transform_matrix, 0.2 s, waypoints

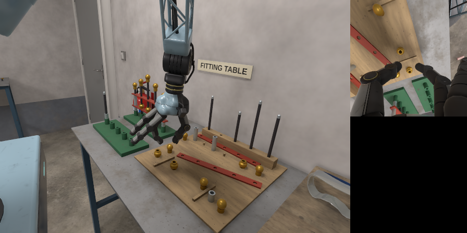R 541 268 142, -7 6 -100, -96 26 8, 34, tips 0 -30 176, 30 125 157, 0 27 178, -30 124 157. Camera 219 -256 466, 52 78 -36, 84 -54 4
matrix: -0.267 -0.961 -0.068 0.541 -0.963 0.264 0.056 0.268 -0.036 0.080 -0.996 0.142; gripper: 0.034; thumb: 0.000 -0.030 0.176; index: 0.030 0.125 0.157; middle: 0.000 0.027 0.178; ring: -0.030 0.124 0.157

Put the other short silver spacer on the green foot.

matrix: -0.242 -0.968 -0.068 0.551 -0.970 0.239 0.043 0.212 -0.026 0.077 -0.997 0.130; index: 0.030 0.124 0.157; middle: 0.000 0.028 0.178
